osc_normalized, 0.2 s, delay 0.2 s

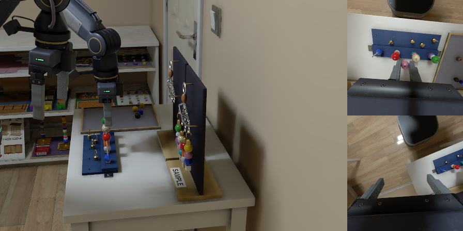R 377 -312 268, -11 2 -99, 30 95 -2, 110. L 493 -27 102, -1 0 -100, 0 100 0, 20. Base. Camera 486 -1196 594, 15 91 -38, 99 -16 0

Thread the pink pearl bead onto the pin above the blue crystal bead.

[0.000, -0.002, -0.001, 0.000, 0.000, 0.000, -1.00, -0.015, -0.182, 0.000, 0.000, 0.000, 0.000, 0.72, 0.000, 0.000, 0.000]
